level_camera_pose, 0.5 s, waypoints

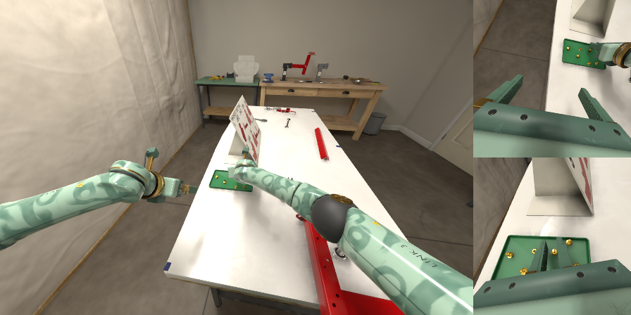R 12 486 576, -9 64 77, 99 -1 13, 19. L -197 383 372, 14 74 65, 98 -1 -20, 110. Base. Head 0 35. Camera 530, 0 57 82, 100 0 0
R503622394491564577599499513019 L451596343514574565598499480110 B500500500 E500500

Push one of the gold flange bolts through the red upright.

R503628394
